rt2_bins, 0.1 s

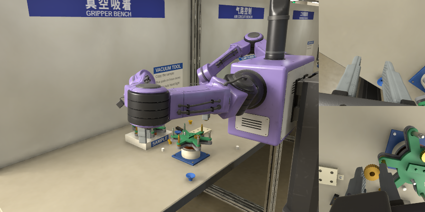R 375 -100 174, -1 -1 -100, -33 94 0, 26. L 389 302 197, -1 0 -100, 39 -92 0, 37. Base. Camera -254 926 585, 64 -71 -29, -75 -67 -3

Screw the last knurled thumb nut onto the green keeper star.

0 134 142 126 128 128 154 254 128 128 128 128 128 128 155 128 128 128
